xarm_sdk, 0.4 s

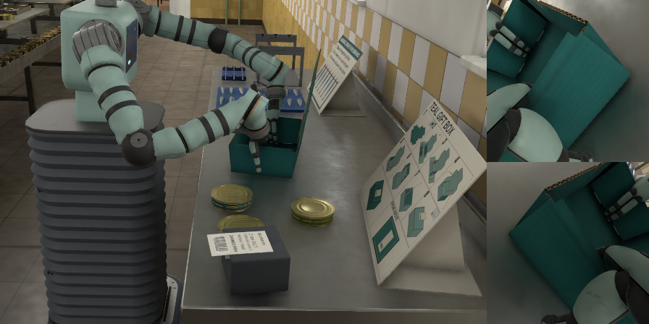R 471 -277 31, 14 -18 -97, 23 96 -15, 54, tips 13 14 104, 18 80 105, 3 80 106. L 529 -9 29, 20 13 -97, 18 97 17, 51, tips 12 -15 104, 18 -79 105, 4 -79 107. Base. Camera 380 -1629 610, 3 92 -39, 100 -2 3
right.set_servo_cartesian([470.8, -276.6, 30.7, -171.3, 9.9, 168.1])
right.set_gripper_position(571)
right.move_thumb(12.7, 13.5, 104.1)
right.move_index(18.0, 80.4, 104.7)
right.move_middle(3.2, 80.2, 105.9)
left.set_servo_cartesian([529.1, -8.7, 29.0, 170.3, 9.7, 167.9])
left.set_gripper_position(542)
left.move_thumb(12.2, -15.1, 104.4)
left.move_index(17.6, -79.2, 104.8)
left.move_middle(3.6, -78.8, 106.7)
base.move(0.0, 0.0, 0.0)

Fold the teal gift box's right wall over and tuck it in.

right.set_servo_cartesian([471.1, -279.5, 30.9, -176.2, 9.7, 168.0])
right.set_gripper_position(284)
right.move_thumb(12.7, 13.1, 104.1)
right.move_index(17.1, 50.9, 102.6)
right.move_middle(4.1, 52.6, 101.8)
left.set_servo_cartesian([531.5, -5.8, 32.4, 176.0, 10.0, 168.0])
left.set_gripper_position(290)
left.move_thumb(12.2, -13.5, 104.6)
left.move_index(17.5, -52.0, 103.0)
left.move_middle(3.6, -54.1, 101.2)
base.move(-0.1, 0.1, 0.0)
